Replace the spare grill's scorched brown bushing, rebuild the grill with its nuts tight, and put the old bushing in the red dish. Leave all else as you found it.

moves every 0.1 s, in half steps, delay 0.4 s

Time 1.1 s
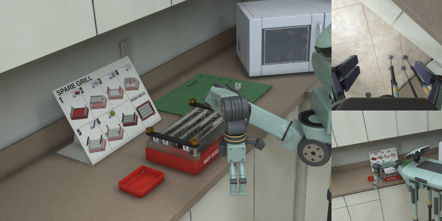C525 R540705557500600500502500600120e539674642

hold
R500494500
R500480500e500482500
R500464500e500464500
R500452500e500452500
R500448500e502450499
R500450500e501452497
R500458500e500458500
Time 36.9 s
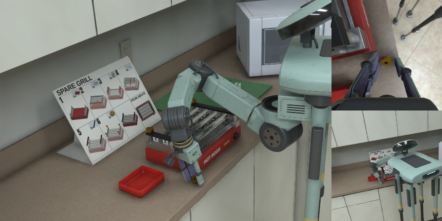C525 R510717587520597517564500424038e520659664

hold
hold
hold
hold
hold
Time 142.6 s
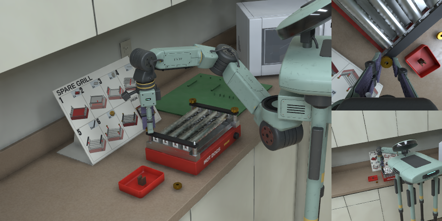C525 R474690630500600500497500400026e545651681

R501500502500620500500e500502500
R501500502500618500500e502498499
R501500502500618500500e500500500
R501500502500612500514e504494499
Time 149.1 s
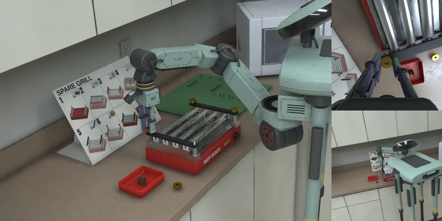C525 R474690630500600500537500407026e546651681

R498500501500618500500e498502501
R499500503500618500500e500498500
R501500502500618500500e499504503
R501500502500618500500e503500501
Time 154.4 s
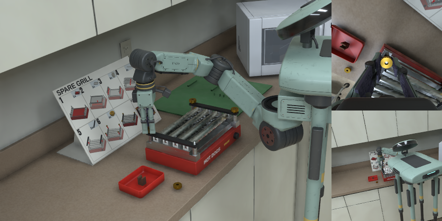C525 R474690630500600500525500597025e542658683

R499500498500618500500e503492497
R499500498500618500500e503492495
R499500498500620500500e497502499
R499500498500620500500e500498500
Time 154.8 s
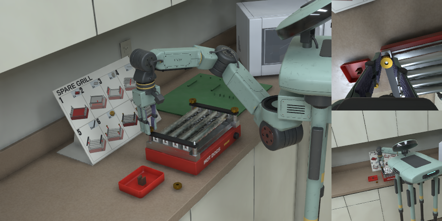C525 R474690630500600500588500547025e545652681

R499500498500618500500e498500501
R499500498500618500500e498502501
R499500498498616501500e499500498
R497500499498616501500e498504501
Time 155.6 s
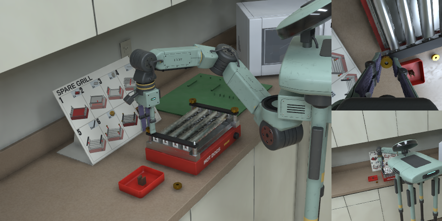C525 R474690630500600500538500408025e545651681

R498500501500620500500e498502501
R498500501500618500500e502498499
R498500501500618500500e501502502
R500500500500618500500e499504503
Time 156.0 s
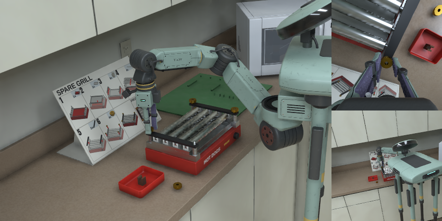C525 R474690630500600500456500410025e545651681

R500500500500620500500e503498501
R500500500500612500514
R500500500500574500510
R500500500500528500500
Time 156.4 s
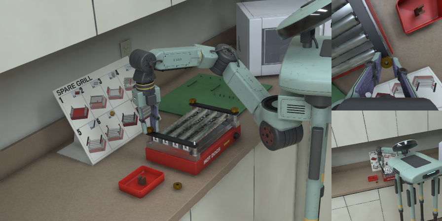C525 R474690630500600500404500472025e545652681

hold
hold
hold
R500500500500454500500
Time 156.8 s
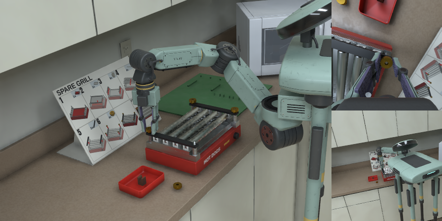C525 R474690629500600500406500535033e547648680

R500500500500408500500e479542513
R500500500500384500500
R500500500500380500500
R500500500500382500500
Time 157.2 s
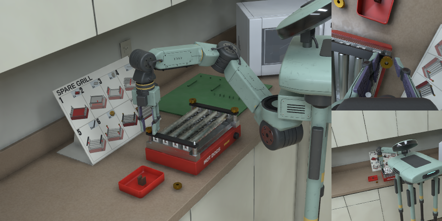C525 R474690630500600500403500524036e546649680

R500500500500384500500e490520503
R500500500500382500500
R502500499500382500500e502496499
R502500499500382500500e503496501
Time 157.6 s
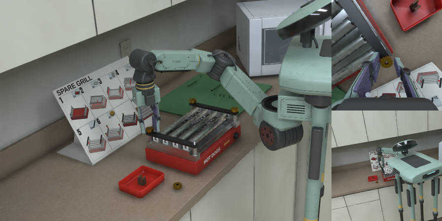C525 R474690630500600500416500445036e541659682

R500500500501382502500e506492500
R500500500500380500500e498504501
R500500500500380500500e503500501
R500500500500384500500e498504501
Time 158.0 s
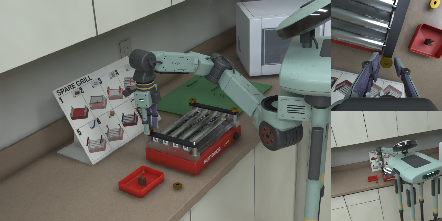C525 R474690630500600500484500401036e541660683

R501500502500380500500e503500501
R500500500500382500500e498504501
R500500500500382500500e500498500
R500500500500380500500e502496499
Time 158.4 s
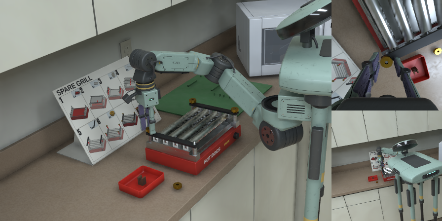C525 R474690630500600500563500422036e541660683

R501500502500380500500e502498499
R501500502500384500500e503500501
R500500500500382500500e498502501
R500498500500384500500e500498500
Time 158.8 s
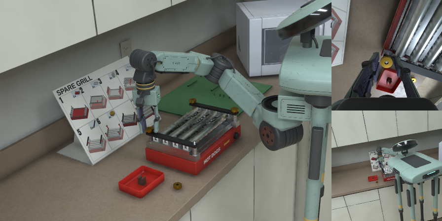C525 R474690630500600500600500496036e541660683

R500500500500382500500e498504501
R498500501500382500500e504494499
R498500501500388500500e500500500
R500500500500430500500
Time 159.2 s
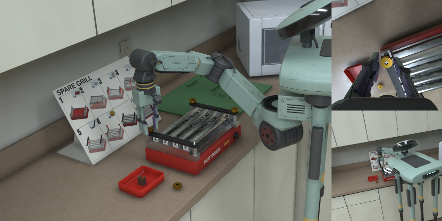C525 R474690630500600500571500571036e541660683

R500500500500472500500
hold
R500498500500500500464
hold
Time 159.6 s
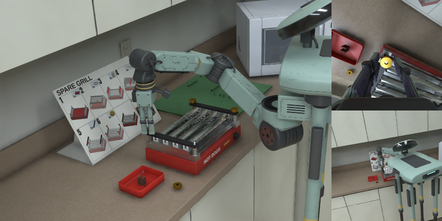C525 R474690630500600500507500600036e540660683

hold
hold
hold
hold
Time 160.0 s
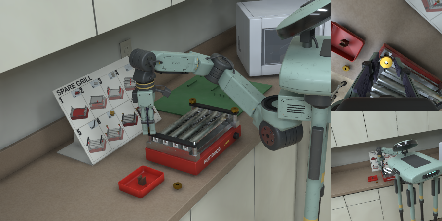C525 R474690630500600500505500600031e540661683

hold
hold
R500500500500508500500
R500500500500546500500
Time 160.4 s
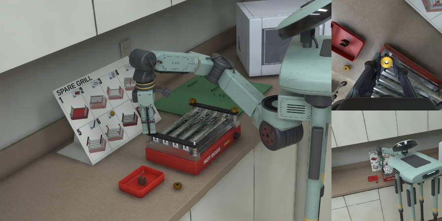C525 R474690630500600500505500600026e540661683

R500500500500588500500
R500500500500612500500
R500500500500620500500
R500500500500618500500e518466492
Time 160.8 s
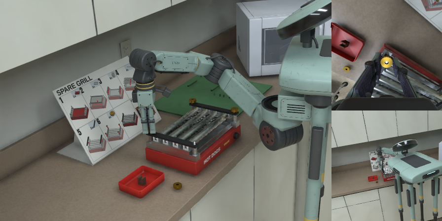C525 R474690630500600500517500599026e541659683

R500500500500620500500e513478494
R500500500500616500500e501496497
R500500500500618500500e499500498
R500500500500618500500e497500499
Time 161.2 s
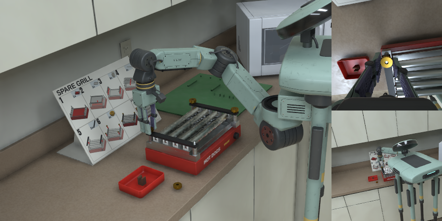C525 R474690630500600499584500555026e545652681

R500500500500618500500e496502499
R500500500500618500500e497498499
R500500500499618498500e496502499
R500500500499620498500e499498498
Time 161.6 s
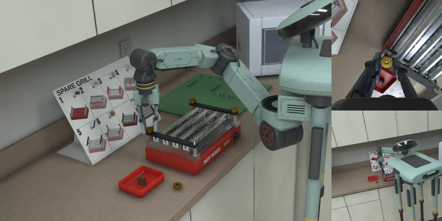C525 R474690630500600500597500475026e546651681

R500500500499618498500e497502499
R500500500500618500500e496506501
R498500501500620500500e500500500
R498500501500618500500e498502501
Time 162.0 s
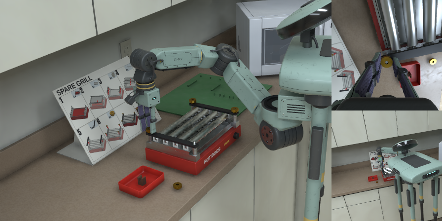C525 R474690630500600500546500411026e545651681

R498500501500620500500e500500500
R498500501500618500500e500502500
R498500501500618500500e500502500
R498500501500620500500e502498499
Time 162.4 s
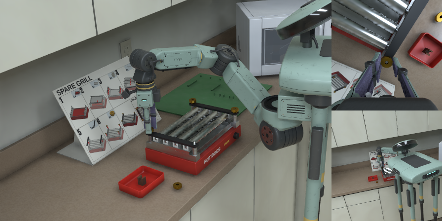C525 R474690630500600500466500406026e545651681

R498500501500620500500e499502503
R500500500500622500500e506490498
R500500500500612500500
R498500501500574500500
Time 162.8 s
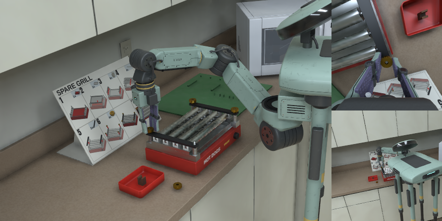C525 R474690630500600500408500461026e545652681

R500500500500534500500
hold
hold
R500498500500502500515
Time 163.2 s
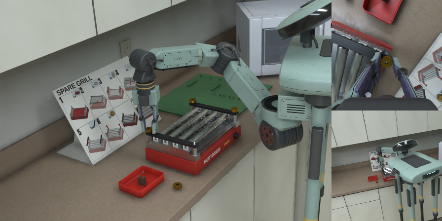C525 R474690630500600500405500532026e547648680

R500498500500502500510
hold
hold
hold
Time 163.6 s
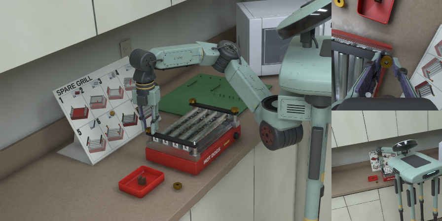C525 R474690630500600500406500534026e547648680

R500490500
R500478500
R502470493
R507472483500496500506
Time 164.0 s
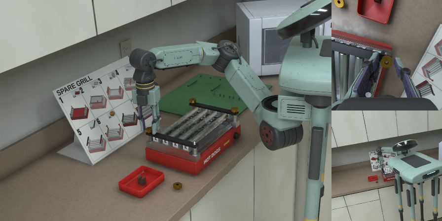C525 R474690630500600500406500535036e547647679

R517482461500476500500
R527494441500450500500e480512496
R538500416500418500500e465524494
R542502407500396500500e452528488
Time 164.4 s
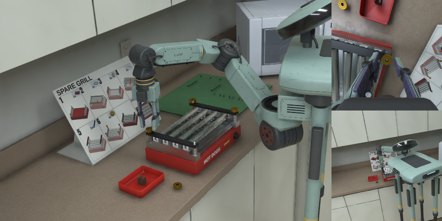C525 R475685628500600500406500534037e547645678

R547500397500382500500e441530479
R545500398500380500500e434530471
R547504397499378498500e429532462
R544510402499380498500e427536454
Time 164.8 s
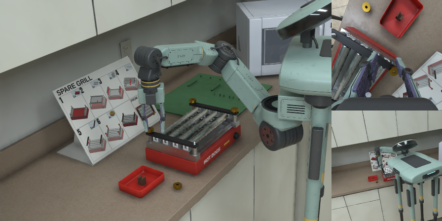C525 R482684613500600500402500483042e541649676

R537524419500382500500e434542458
R530540436500380500500e455530470
R521564453499380498500e470532486
R514584470499380498500e479540498
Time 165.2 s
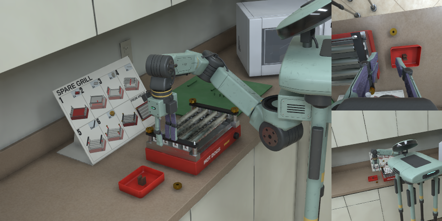C525 R491685592500600500448500414042e527655669

R506594486497380499500e488542510
R501584497498386501500e498532513
R501564502498404501500e504518513
R500540500500428500500
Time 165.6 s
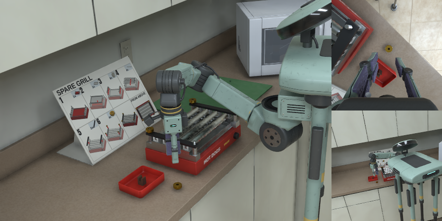C525 R496697582500600501531501405042e519662665

R500518500500460500500
hold
hold
hold
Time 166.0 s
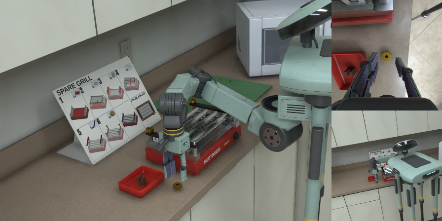C525 R496711581500600500584500445042e519667667

R500506500
R500514500
R500522500
R500526500
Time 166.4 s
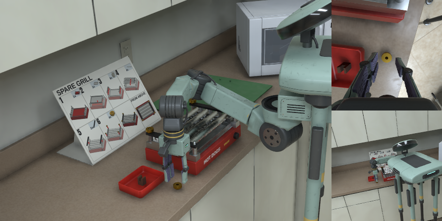C525 R496711581500600500587500451042e518669667

R500526500
R500520500
R500510500
hold
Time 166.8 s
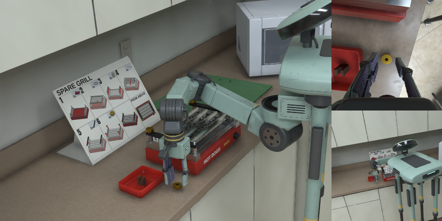C525 R496715581500600500587500451042e518670667

hold
R500500500500500500460
R500500500500500500460
R500500500500500500460
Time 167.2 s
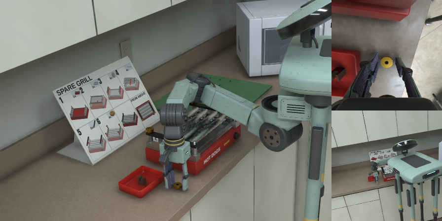C525 R496718581500600500587500451042e518671668

R500500500500500500463
hold
hold
hold
hold
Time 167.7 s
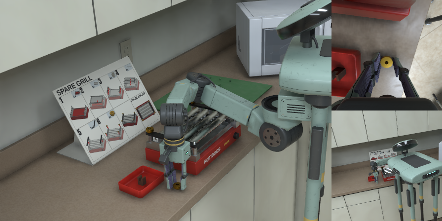C525 R496718581500600500587500451027e518671668

hold
hold
R500496500
R500488500
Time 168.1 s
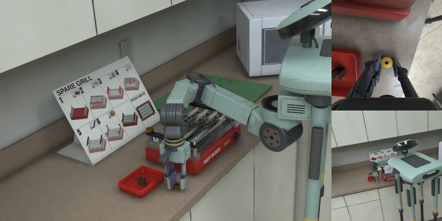C525 R496718581500600500587500451026e518671668

R500482500
R500480500
R500484500
hold
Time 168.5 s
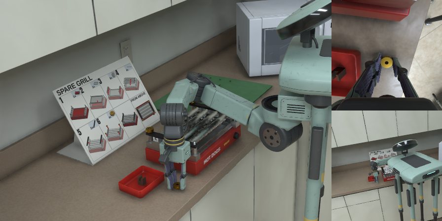C525 R496717581500600500587500451026e518671668

hold
hold
R500488500500476500500
R500474500500448500500e506480498
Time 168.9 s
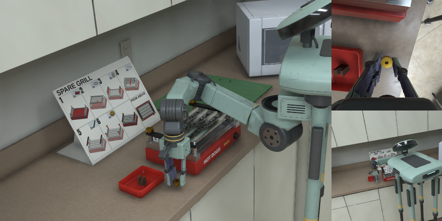C525 R496714581500600500587500451026e518670667

R500452500500418500500e505476494
R500434500500394500500e508464491
R500422500500382500500e502472487
R501416504500378500500e506464487
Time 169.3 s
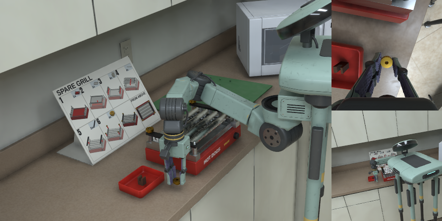C525 R496712581500600500594500466026e518669667

R510420512500380500500e508472493
R517428522500380500500e518472505
R527446538502380499500e530478522
R535464552502378499500e543482537
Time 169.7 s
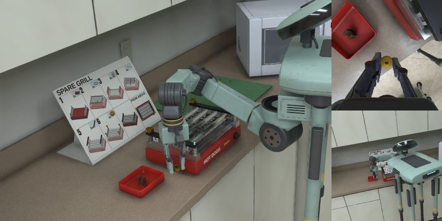C525 R496697582500600499591500542026e520662665

R545482561500380500500e552496551
R548492566500378500500e568496560
R545500561502378499500e561502554
R537504549502384499500e542514539
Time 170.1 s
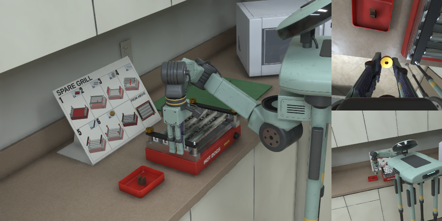C525 R501685588500600500528500596026e525658669

R525508532502402499500e527514527
R511512515502430499500e506516513
R504510505502460499500e497510503
hold
